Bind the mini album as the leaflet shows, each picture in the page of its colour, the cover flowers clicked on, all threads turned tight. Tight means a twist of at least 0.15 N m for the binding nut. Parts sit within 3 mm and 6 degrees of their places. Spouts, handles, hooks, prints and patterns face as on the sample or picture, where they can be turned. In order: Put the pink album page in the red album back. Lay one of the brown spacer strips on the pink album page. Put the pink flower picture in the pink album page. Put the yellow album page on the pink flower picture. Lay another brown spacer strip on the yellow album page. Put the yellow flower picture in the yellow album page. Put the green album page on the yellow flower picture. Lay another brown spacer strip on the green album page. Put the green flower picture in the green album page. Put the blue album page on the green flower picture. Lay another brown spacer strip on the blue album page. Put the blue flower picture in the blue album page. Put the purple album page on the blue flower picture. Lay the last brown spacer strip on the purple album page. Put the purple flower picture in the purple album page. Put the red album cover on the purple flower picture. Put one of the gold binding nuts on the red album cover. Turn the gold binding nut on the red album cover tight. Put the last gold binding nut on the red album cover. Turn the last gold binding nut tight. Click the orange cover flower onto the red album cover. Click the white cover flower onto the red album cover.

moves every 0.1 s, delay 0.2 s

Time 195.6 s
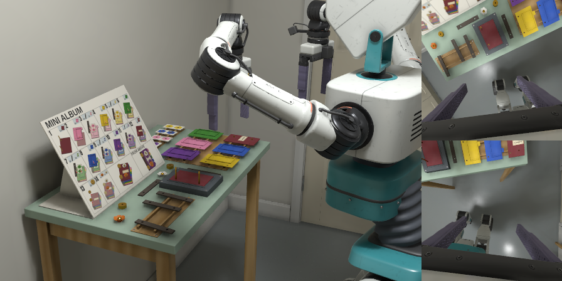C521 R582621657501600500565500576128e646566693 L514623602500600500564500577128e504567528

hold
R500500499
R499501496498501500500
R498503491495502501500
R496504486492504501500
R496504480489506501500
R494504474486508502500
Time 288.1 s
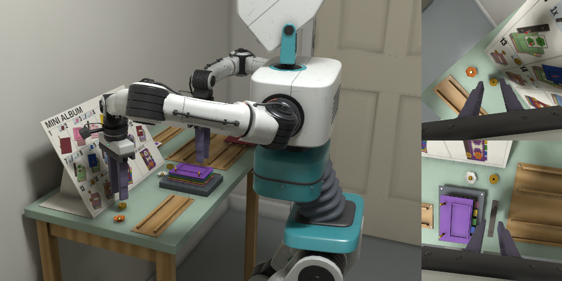C521 R495675653500600500540500592031e527607721 L437674589500600500441500580041e468584524

hold
hold
hold
R500507500e500501500
R500514500e500502500
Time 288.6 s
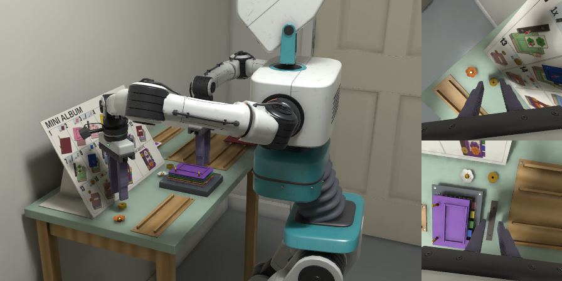C521 R495678654500600500540500592031e527609721 L437674589500600500441500580041e468584524

R500515500e499506498
R500513500
R501508500
hold
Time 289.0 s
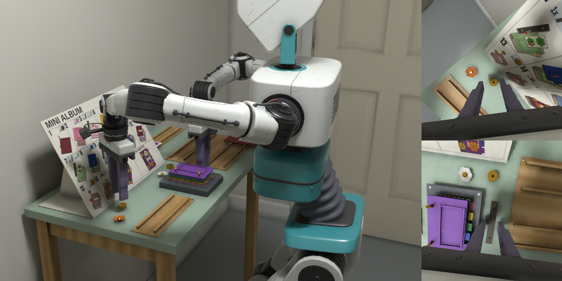C521 R495683654500600500540500592031e527611721 L437674589500600500441500580041e468585524

hold
R499499500500499500484
hold
R500500500500500500500
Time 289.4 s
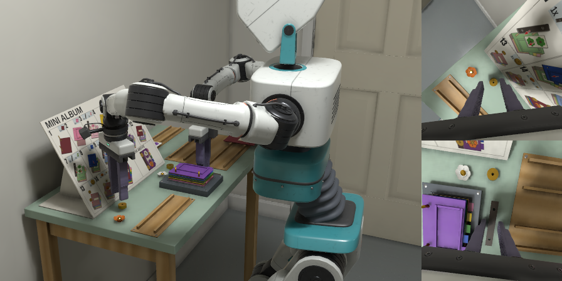C521 R495685654500600500540500592031e528612721 L437674589500600500441500580041e468584524

hold
hold
hold
R500499500
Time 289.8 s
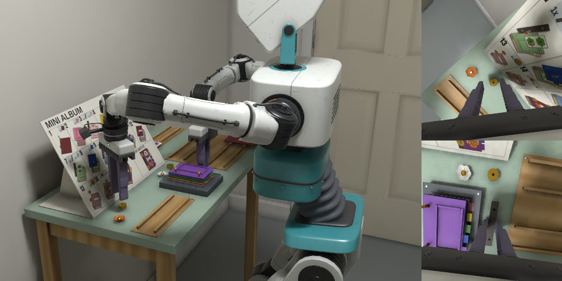C521 R495685654500600500539500592018e528612721 L437674589500600500441500580041e468584524

R500494500500500500496
R500486500
R500474500
R499464497
R494463485
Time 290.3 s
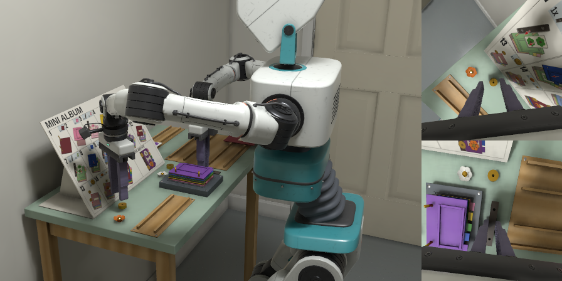C521 R495682654500600500539500592018e528611721 L437674589500600500441500580041e468584524

R488468471
R483481460e467486466
R481494454e466493460
R481500455e471497461
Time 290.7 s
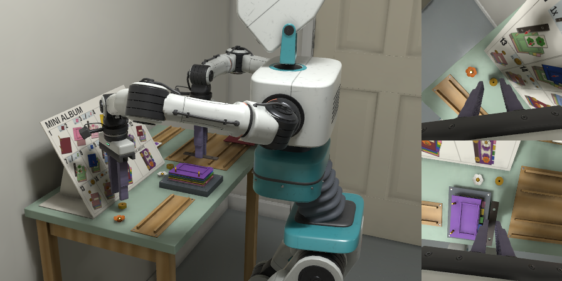C521 R492666647500600500540500592018e521603716 L437674589500600500441500580041e468584524

R484502461
R490506475
R495509489
R498506497
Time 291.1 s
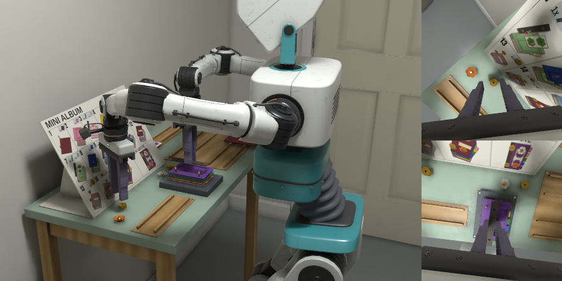C521 R485665628501600501539499592018e508601698 L437674589500600500441500580041e468585524

hold
hold
R500501500500499500500
R500503500
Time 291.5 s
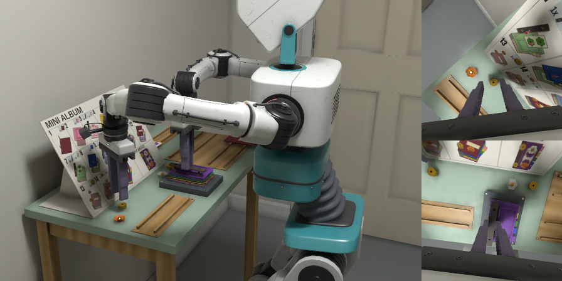C521 R483667625500600500539500592018e507602696 L437674589500600500441500580041e468584524

R500505501
R500505501
R500505500
hold
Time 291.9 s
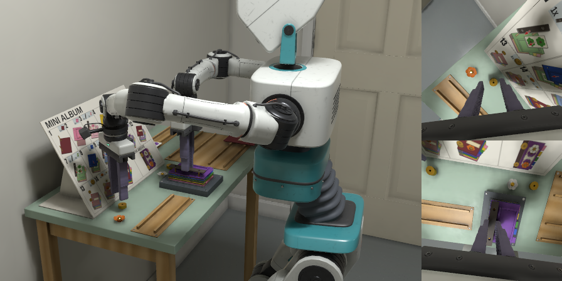C521 R483669625500600500539500592018e507603696 L437674589500600500441500580041e468584524

hold
hold
R500504500
R500508500500500500510
R500506500500500500509
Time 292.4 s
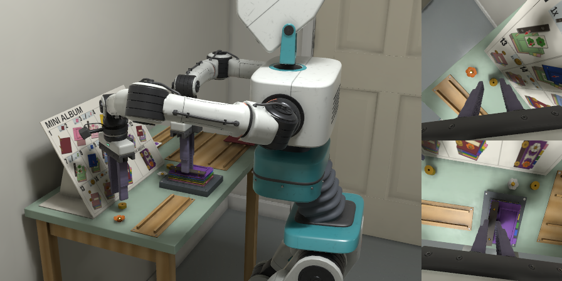C521 R483670625500600500539500592018e507604696 L437674589500600500441500580041e468584524

hold
hold
hold
hold
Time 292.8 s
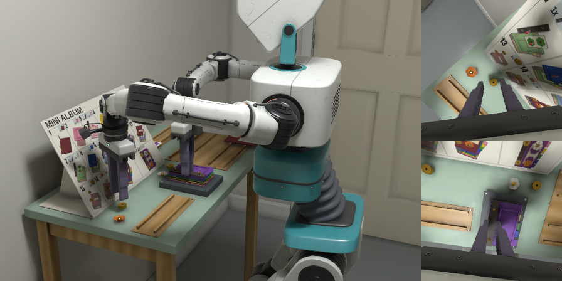C521 R483672625500600500539500592018e507605696 L437674589500600500441500580041e468584524

R500499501
R500494501
R499488503
R496485515
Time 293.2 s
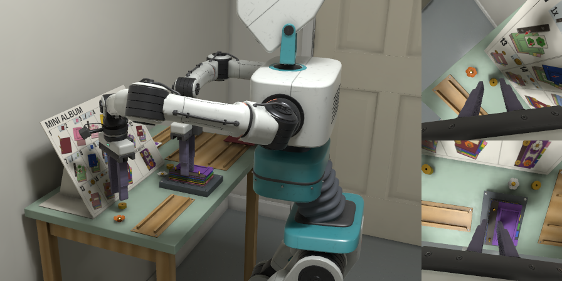C521 R483671625500600500539500592027e507605696 L437674589500600500441500580041e468584524

R492486529500500500526
R488491541
R487497548
R486500551
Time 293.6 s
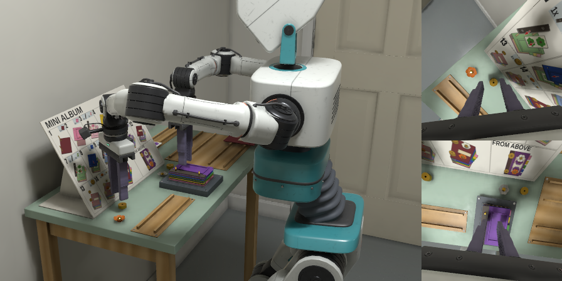C521 R481665634500600500539500592028e510602701 L437674589500600500441500580041e468584524

R486500552e522498525
R486500552e522498523
R486500551e520499519
R486500551
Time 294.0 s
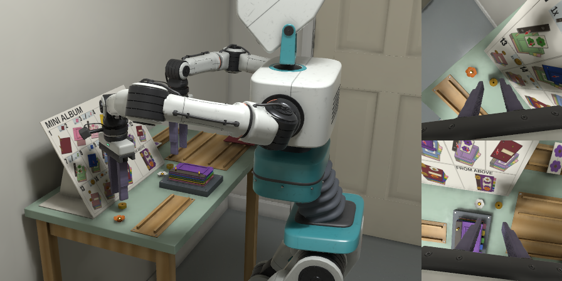C521 R474665657500600500539500592053e520602714 L437674589500600500441500580041e468585524

R485500551
R485500552
R486500551
R485500550
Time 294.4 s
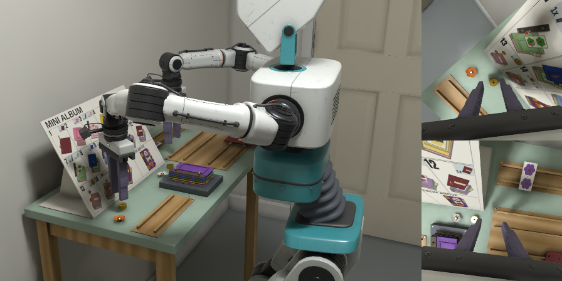C521 R467665679500600500539500592053e528603722 L437674589500600500441500580041e468585524

R482502549501501500500
R472505543e489499492
R464508534e476498482
R464514523
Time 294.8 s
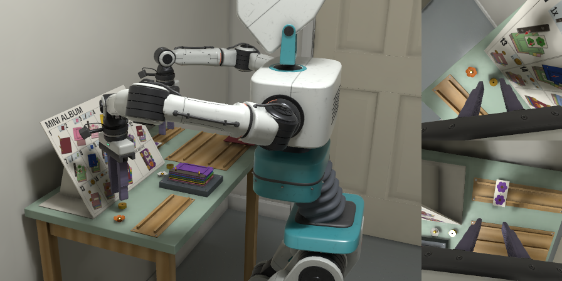C521 R459666702501600499540500592053e531604724 L437673589500600500441500580041e468585524

R469518514
R481517507
R492514502
R498508499
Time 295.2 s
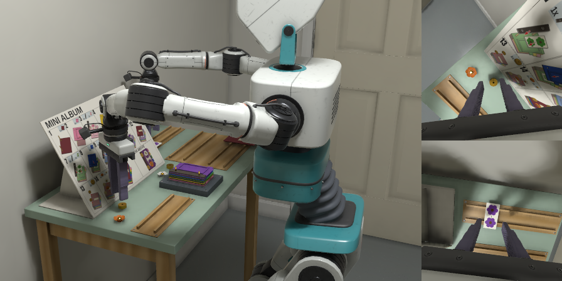C521 R445672711501600499539500592053e521605715 L437674589500600500441500580041e468585524

R499503499
hold
hold
R499507499
R499514499
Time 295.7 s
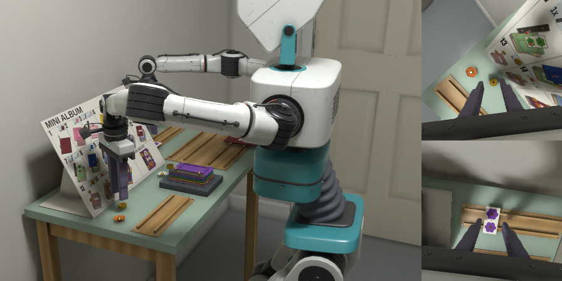C521 R444675711500600500539500592053e519607714 L437674589500600500441500580041e468585524

R499516500
R499513500
R500507500
R500502500
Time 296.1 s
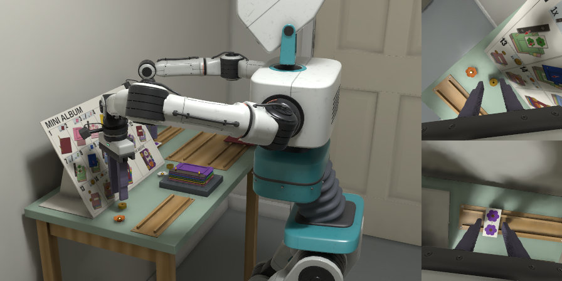C521 R444680711500600500539500592053e519609713 L437674589500600500441500580041e468585524

hold
R500500500500500500484
hold
hold
hold
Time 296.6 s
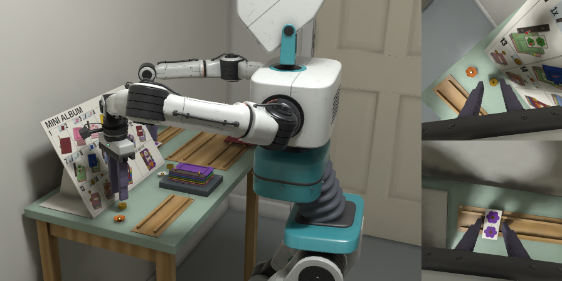C521 R444682711500600500539500592052e519610713 L437674589500600500441500580041e468585524

R500499500
R500494500
R500486500
R501473499
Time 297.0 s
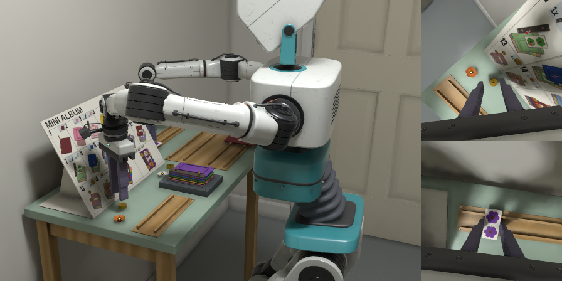C521 R444682711500600500539500592040e519610713 L437674589500600500441500580041e468585524

R506463497e505481507
R521467490e519483518
R536479482e529490526
R541491472e530496524
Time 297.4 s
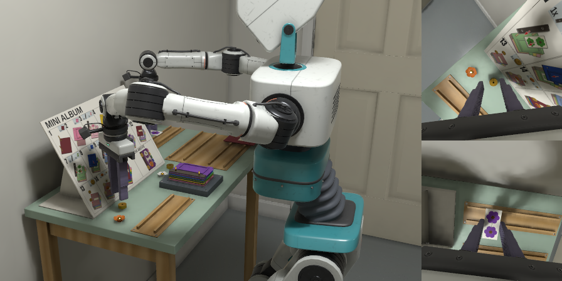C521 R446669710500600501539500592040e520605715 L437673589500600500441500580041e468584524

R537497462
R530500453
R523501449
R520501448
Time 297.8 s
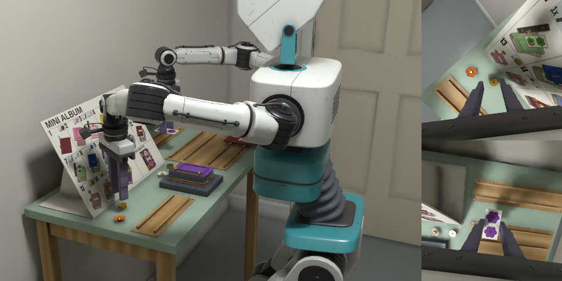C521 R463665696499600501539499592040e532602725 L437674589500600500441500580041e468585524

R519501447
R519501447
R519501448e484496487
R519500448e483496486
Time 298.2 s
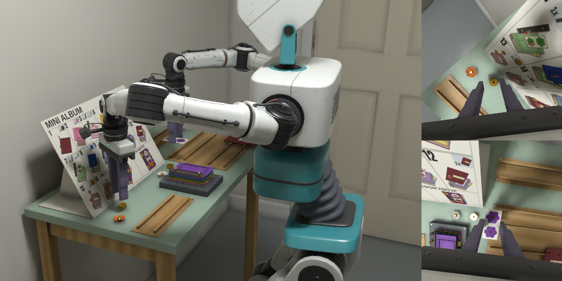C521 R472665673500600501540499592040e529603723 L437674589500600500441500580041e468585524

R519500448
R519500449
R519501451
R515505459
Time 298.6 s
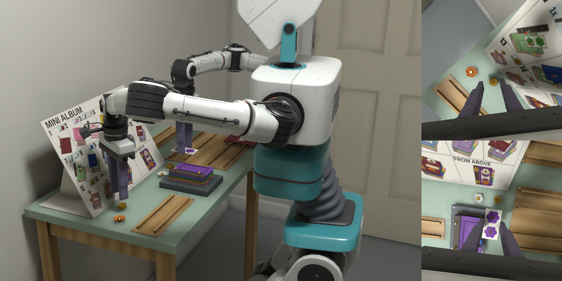C521 R481665650500600501539499592040e521602715 L437673589500600500441500580041e467584524

R511509470
R506512484
R502513495
R500509500
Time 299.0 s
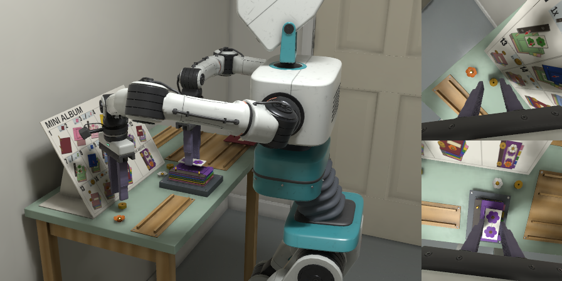C521 R487668634500600501539499592040e513603705 L437674589500600500441500580041e467584524

hold
hold
hold
R499502501
R499503502500499500510
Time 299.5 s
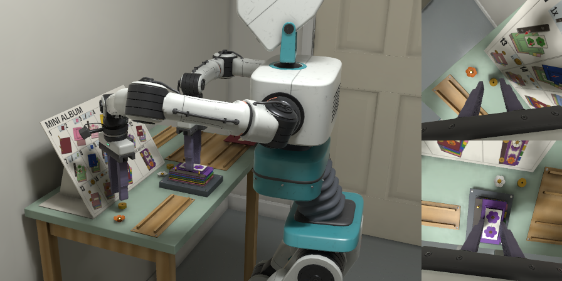C521 R487671634500600500539500592040e512605705 L437674589500600500441500580041e467584524

R500503502500500500508
R500501501
hold
R500499500
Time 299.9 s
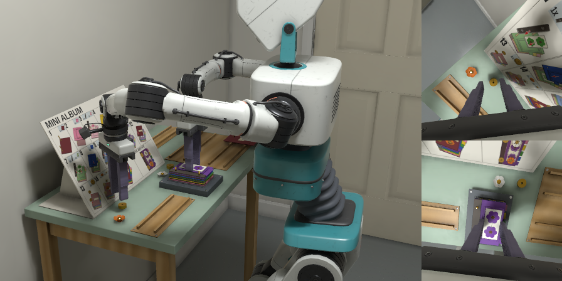C521 R487672635500600500539500592043e512606705 L437674589500600500441500580041e467584524

R500494501
R502489503
R507486513e510490513
R513486526500500500540e519491524
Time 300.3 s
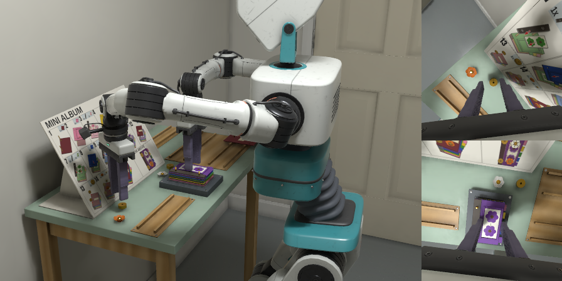C521 R487670635500600500539499592048e513605705 L437674589500600500441500580041e467584524

R519493537500499500540e529497533
R522500544500499500540e537499536
R524503547500500500540
R524502547500500499540
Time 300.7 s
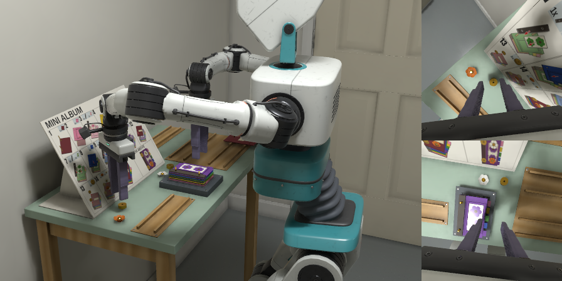C521 R494666648500600500539500592048e521602715 L437674589500600500441500580041e468584524

R524502546501500499540
R524503546501500499530
R524502547
R524502547
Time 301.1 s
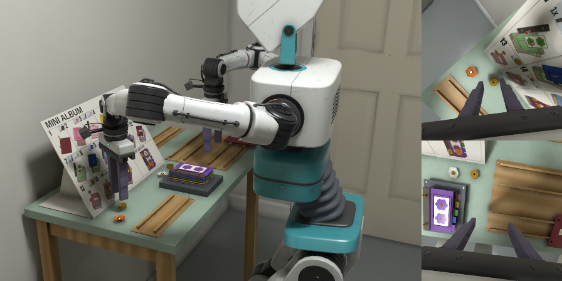C521 R504667669500600500539500592088e542603731 L437674589500600500441500580041e468585524

R524502547
R523503547
R523502547
R524502547
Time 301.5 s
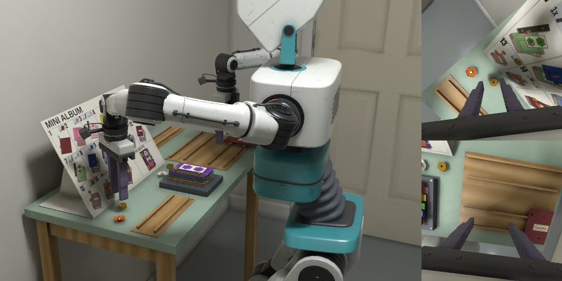C521 R514668690500600499538501592090e568605739 L437674589500600500441500580041e468585524

R524502547
R523503545
R520509539
R515514531
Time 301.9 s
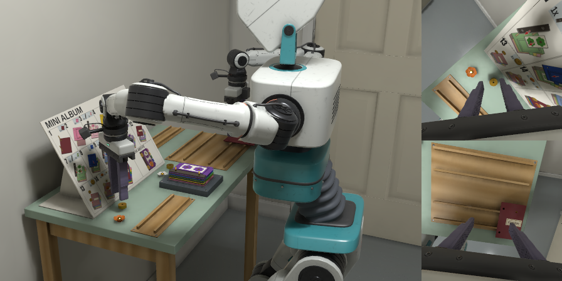C521 R524669711500600499539501592090e593605737 L437674589500600500441500580041e468585524

R509515518
R503513506
hold
R500502500
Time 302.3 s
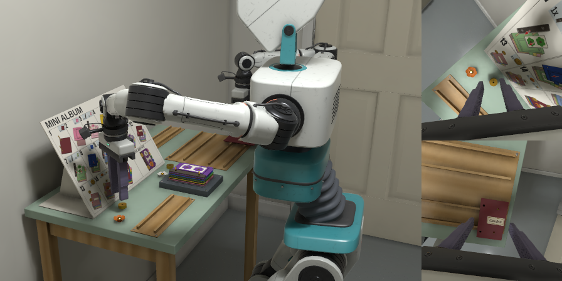C521 R530674722500600500538500592090e604604734 L437674589500600500441500580041e468585524

hold
hold
R499507500
R499514500
R499516499
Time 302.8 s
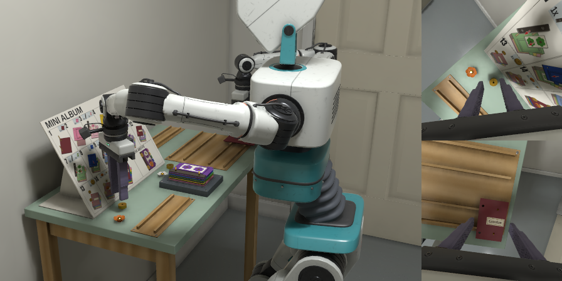C521 R530676722500600500539500592090e604604734 L437674589500600500441500580041e468585524

R500513499
R500507500
hold
hold
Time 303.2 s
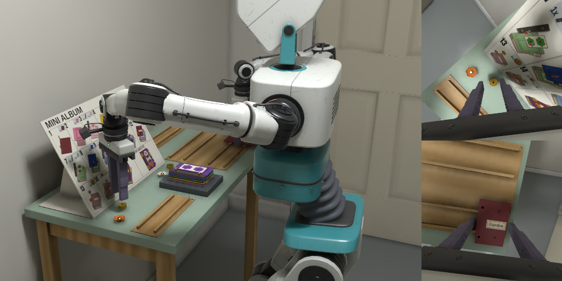C521 R530682722500600500539500592090e603604734 L437674589500600500441500580041e468585524

R500500500500500500485
hold
hold
hold
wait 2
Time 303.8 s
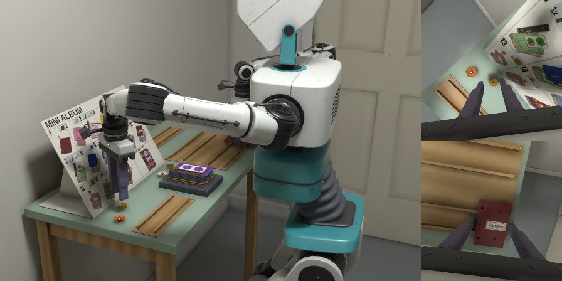C521 R530682722500600500539500592082e603604734 L437674589500600500441500580041e468585524

R500499500
R500494500500500500496
R500487500
R499476498
R497468494
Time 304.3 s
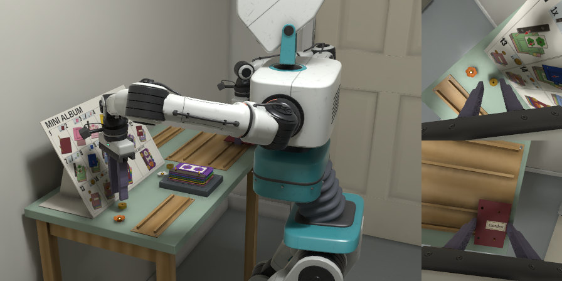C521 R530681722500600500539500592078e603604734 L437674589500600500441500580041e468585524

R491468482
R484474469
R480486460
R478496455e456498510 Le500499500
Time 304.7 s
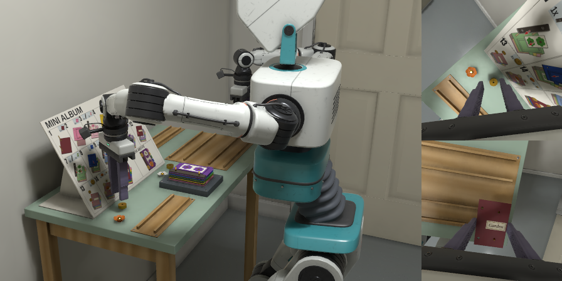C521 R528669718500600500539500592078e601604735 L437673589500600500441500580041e468585524

R477500453
R476500454
R477501453
R477500454
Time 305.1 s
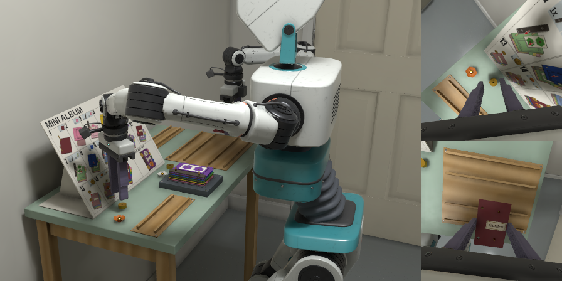C521 R518665699500600501539499592078e581604739 L437673589500600500441500580041e468584524

R477500454e443498489
R476500454e443497484
R476500454e445497479
R477500453e447497474
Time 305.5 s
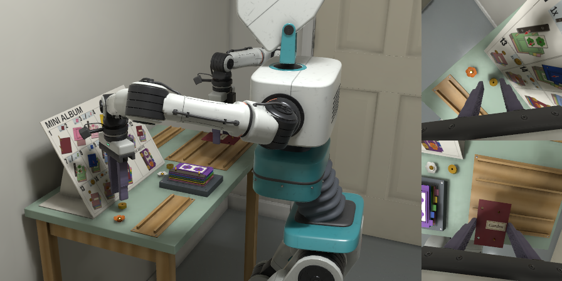C521 R509665678501600501539499592078e555603736 L437673589500600500441500580041e468584524

R477499453
R477499454499500501500
R477500454
R477500455
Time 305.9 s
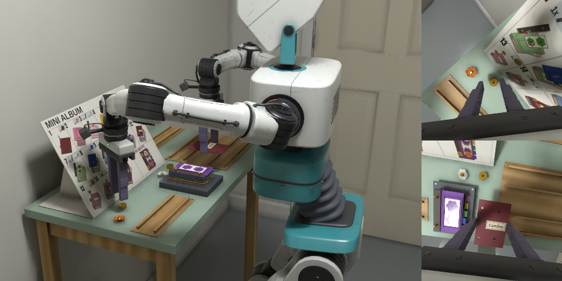C521 R499665657501600501539499592078e531602724 L437674589500600500441500580041e468585524

R480501459
R483502466
R489506479
R495509490
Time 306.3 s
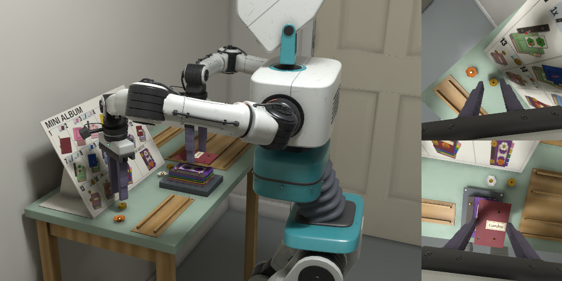C521 R489665638501600501539499592078e514602708 L437674589500600500441500580041e468584524

hold
R500502500
hold
hold
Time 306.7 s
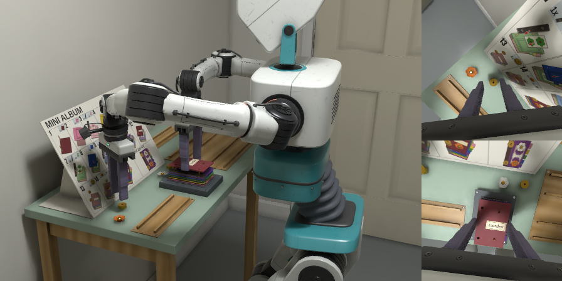C521 R486668631500600500539500592078e511604702 L437674589500600500441500580041e468584524

hold
R501501501
R501503502
R500505502e501500502
R500505501e500500501
